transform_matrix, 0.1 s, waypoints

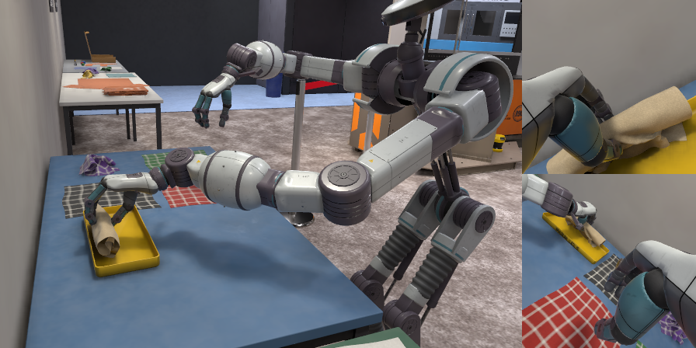R 626 -352 1094, 9 4 -100, 94 34 10, 49, tips 21 23 154, 30 93 155, 6 93 155. L 1021 -37 923, 53 2 -85, -85 -5 -53, 28, tips 21 -30 154, 28 -78 155, 5 -79 155. Base. Camera 1045 1103 1433, -36 -87 -33, -93 37 4
right matrix: -0.339 0.937 0.087 0.626 0.941 0.336 0.043 -0.352 0.011 0.096 -0.995 1.094; gripper: 0.049; thumb: 0.021 0.023 0.154; index: 0.030 0.093 0.155; middle: 0.006 0.093 0.155
left matrix: 0.054 -0.847 0.528 1.021 -0.998 -0.053 0.017 -0.037 0.014 -0.528 -0.849 0.923; gripper: 0.028; thumb: 0.021 -0.030 0.154; index: 0.028 -0.078 0.155; middle: 0.005 -0.079 0.155
base: 0.000 0.000 0.000

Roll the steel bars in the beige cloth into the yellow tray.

right matrix: -0.336 0.937 0.093 0.625 0.942 0.334 0.038 -0.352 0.005 0.100 -0.995 1.095; middle: 0.006 0.093 0.154
left matrix: 0.054 -0.863 0.502 1.010 -0.998 -0.056 0.012 -0.038 0.017 -0.502 -0.865 0.923; gripper: 0.013; thumb: 0.025 -0.068 0.142; index: 0.029 -0.057 0.148; middle: 0.007 -0.068 0.150
